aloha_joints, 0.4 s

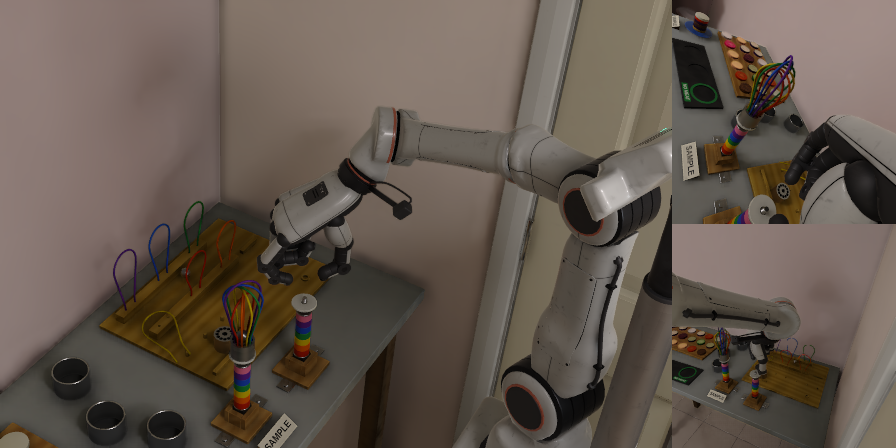R joints 21 -7 121 23 66 -105, 499 -31 196, 0 0 -100, 71 70 0, 23, tips 23 35 154, 24 98 157, 9 62 105, -14 57 94, -30 55 85. Torso joints 510. Base. Camera -148 1135 1395, 36 -69 -63, -86 -50 6
[0.369, -0.129, 2.116, 0.398, 1.159, -1.824, 0.17, 0.023, 0.035, 0.154, 0.024, 0.098, 0.157, 0.009, 0.062, 0.105, -0.014, 0.057, 0.094, -0.030, 0.055, 0.085, 0.510, 0.000, 0.000, 0.000]

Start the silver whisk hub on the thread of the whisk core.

[0.371, -0.131, 2.118, 0.397, 1.162, -1.826, 0.56, 0.024, -0.001, 0.178, 0.029, 0.138, 0.180, 0.007, 0.092, 0.166, -0.015, 0.058, 0.093, -0.030, 0.055, 0.084, 0.510, 0.000, 0.000, 0.000]
